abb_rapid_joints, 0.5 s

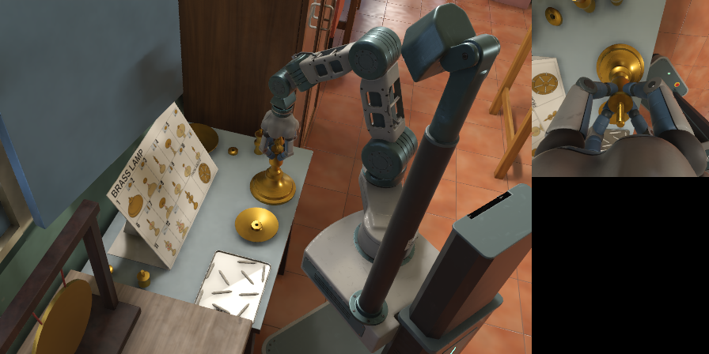R joints 34 -56 15 121 0 44 -160, 501 25 162, 0 0 -100, -100 -2 0, 18, tips 0 -19 157, 19 0 157, 0 18 157, -18 0 156. Torso joints 571. Base. Camera -376 748 1217, 55 -43 -72, -56 -83 7
MoveAbsJ [34.4,-55.9,15.1,121.3,0.0,43.7,-159.8], vmax, fine, tool0;
g_MoveTo 17.8;
Set_thumb [0.0,-18.7,156.7];
Set_index [18.8,0.0,156.7];
Set_middle [0.0,18.1,156.8];
Set_ring [-18.0,0.0,156.3];
Set_torso [570.6];
Set_base [0.0,0.0,0.0];

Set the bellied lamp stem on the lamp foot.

MoveAbsJ [29.7,-49.3,13.0,123.9,-0.2,43.2,-113.9], vmax, fine, tool0;
g_MoveTo 3.0;
Set_thumb [0.0,-2.8,148.8];
Set_index [-6.1,-1.0,141.7];
Set_middle [1.0,-6.7,140.8];
Set_ring [4.8,-1.0,142.4];
